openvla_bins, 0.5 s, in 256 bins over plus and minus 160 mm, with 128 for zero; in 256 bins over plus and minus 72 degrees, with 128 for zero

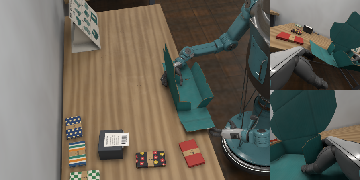R 215 -33 1890, 6 96 -28, -98 1 -20, 69, tips 27 5 124, 22 90 125, 4 87 125. L 423 173 1657, -21 -31 93, 94 -32 10, 88, tips 15 5 124, 21 -98 125, 4 -98 125. Base. Camera 2119, -7 -70 -71

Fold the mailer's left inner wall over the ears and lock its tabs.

128 128 128 128 128 128 182 128 128 128 128 128 128 128 128 128 102 45 122 99 129 148 234 128 128 128 128 128 128 128 128 128 128 128 128
